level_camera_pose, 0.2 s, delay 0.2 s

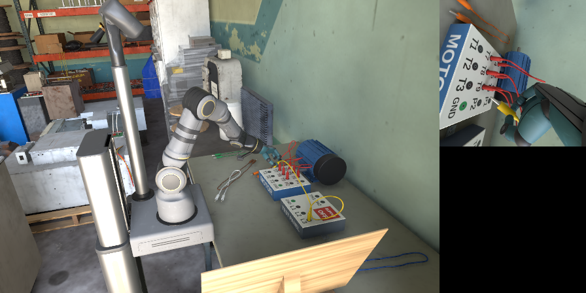R 218 612 1148, 58 68 -44, 64 -4 77, 1, tips 15 28 90, 16 46 91, 6 38 52. Base. Camera 764, -2 41 91, 100 6 0
R555653537558568456564496577001t500500500i500500500m500500500 B500500500

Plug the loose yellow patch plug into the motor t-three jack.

R560663543568567470544495589000t503521487i504481485
